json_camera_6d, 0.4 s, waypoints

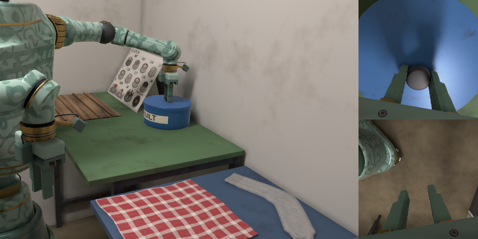R -291 147 752, -7 94 32, 77 26 -58, 30. L -51 -97 1591, -7 95 32, 34 32 -88, 33. Base. Camera 537, 7 -94 -32
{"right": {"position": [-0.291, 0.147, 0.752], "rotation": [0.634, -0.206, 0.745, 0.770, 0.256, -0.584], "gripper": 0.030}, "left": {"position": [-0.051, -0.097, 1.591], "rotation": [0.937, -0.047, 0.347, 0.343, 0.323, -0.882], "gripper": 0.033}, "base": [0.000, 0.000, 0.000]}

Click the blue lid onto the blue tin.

{"right": {"position": [-0.291, 0.147, 0.752], "rotation": [0.633, -0.206, 0.746, 0.771, 0.256, -0.583], "gripper": 0.030}, "left": {"position": [-0.051, -0.086, 1.596], "rotation": [0.937, -0.048, 0.346, 0.342, 0.325, -0.882], "gripper": 0.000}, "base": [0.000, 0.000, 0.000]}
